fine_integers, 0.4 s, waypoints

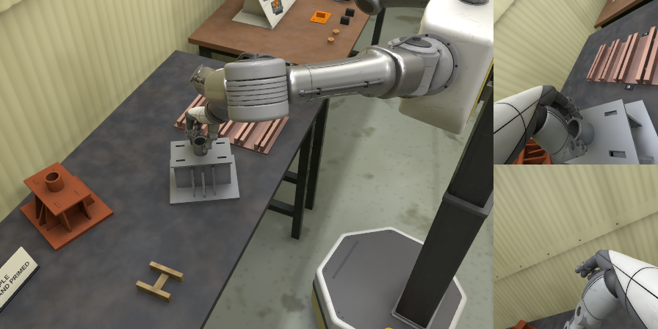R 656 -31 503, 13 88 -46, 99 -10 10, 104, tips 9 -10 133, 25 112 135, 7 113 135, -11 113 131. L 545 401 145, 8 23 -97, -95 32 0, 32, tips 14 -26 134, 26 -74 135, 8 -74 135, -11 -41 63. Camera -120 1122 1037, 41 -58 -71, -82 -58 0
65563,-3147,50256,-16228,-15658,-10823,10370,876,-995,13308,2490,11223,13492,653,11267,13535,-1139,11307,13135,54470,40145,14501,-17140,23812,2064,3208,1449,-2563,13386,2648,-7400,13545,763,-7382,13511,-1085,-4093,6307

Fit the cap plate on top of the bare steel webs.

65530,-3181,50275,-16219,-15658,-10834,10370,876,-993,13308,2491,11222,13493,654,11266,13535,-1140,11305,13136,54420,40109,13969,-17134,23812,2063,1714,1819,-5978,12183,2365,-5612,13014,647,-5678,12808,-1086,-4036,6287
